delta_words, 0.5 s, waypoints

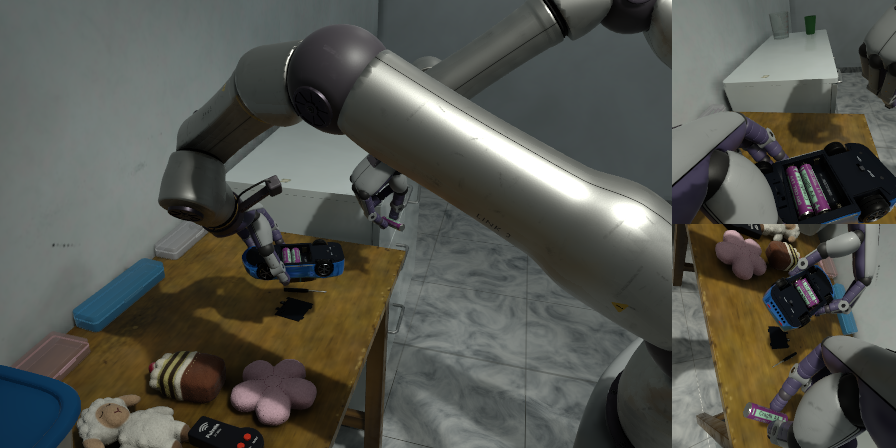R 90 456 881, 22 93 30, -91 31 -28, 0, tips 15 39 136, 23 62 138, 6 32 80, -11 28 70. L -94 479 772, 44 90 7, 19 -2 -98, 66, tips 17 -3 137, 26 -85 138, 6 -87 137, -15 -85 134. Camera 612, 0 47 88, 100 0 0

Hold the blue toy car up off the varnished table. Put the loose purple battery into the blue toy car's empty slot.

R right 8 up 63 near 49 tipaway 12 cw 24 tipleft 3t502511497i499490496m500500499r500500501 L right 68 up 23 near 3 tipaway 2 cw 17 tipright 1 close 15t501470498i499518497m500508499r500504499
